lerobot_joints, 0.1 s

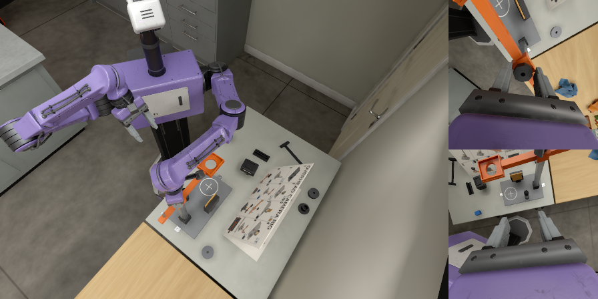R joints 120 51 117 132 77 118 18, 309 -96 445, 39 25 -89, 53 -85 0, 60. L joints 106 -2 96 55 54 130 94, 536 -57 342, 0 0 -100, 99 -14 0, 46. Torso joints 826. Base. Camera 812 -30 1166, -43 20 -88, 34 94 5
{"right_j1.pos": 120.0, "right_j2.pos": 51.0, "right_j3.pos": 117.3, "right_j4.pos": 132.1, "right_j5.pos": 76.7, "right_j6.pos": 118.3, "right_j7.pos": 17.9, "right_grip.pos": 64, "left_j1.pos": 106.5, "left_j2.pos": -2.0, "left_j3.pos": 96.0, "left_j4.pos": 55.1, "left_j5.pos": 53.5, "left_j6.pos": 130.4, "left_j7.pos": 94.0, "left_grip.pos": 49, "t1.pos": 826.4, "forward.pos": 0.0, "left.pos": 0.0, "turn_left.pos": 0.0}

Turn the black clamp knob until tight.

{"right_j1.pos": 119.9, "right_j2.pos": 51.0, "right_j3.pos": 117.2, "right_j4.pos": 132.2, "right_j5.pos": 76.7, "right_j6.pos": 118.3, "right_j7.pos": 17.9, "right_grip.pos": 64, "left_j1.pos": 103.8, "left_j2.pos": -2.3, "left_j3.pos": 100.5, "left_j4.pos": 55.3, "left_j5.pos": 46.2, "left_j6.pos": 134.2, "left_j7.pos": 124.3, "left_grip.pos": 49, "t1.pos": 826.9, "forward.pos": -0.1, "left.pos": 0.0, "turn_left.pos": 0.0}
